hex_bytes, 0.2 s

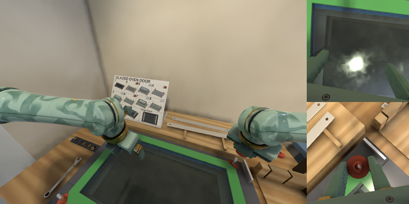R 339 348 242, 39 88 29, 59 0 -81, 36. L -90 347 243, 13 96 25, 89 0 -46, 100. Base. Head 0 30. Camera 535, 0 50 87, 100 0 0

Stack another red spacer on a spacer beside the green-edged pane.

7D47F183581D8057C7B76800800800800800800176800800800800800
